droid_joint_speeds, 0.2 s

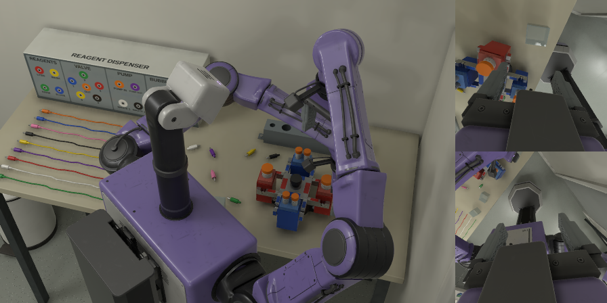R joints 165 30 66 87 32 -148 115, 333 -131 560, 0 0 -100, 0 -100 0, 94. L joints 111 2 69 77 -38 -91 47, 493 -61 180, 0 1 -100, -75 -67 0, 82. Torso joints 749. Base. Camera -333 -680 1414, 42 55 -72, 78 -63 -2

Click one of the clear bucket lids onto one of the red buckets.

[-0.01, -0.01, 0.00, -0.01, 0.00, 0.00, 0.00, 0.00, -0.33, -0.38, -0.16, -0.56, -0.12, 0.16, -0.15, 0.13, 0.000, 0.000, 0.000, 0.00]
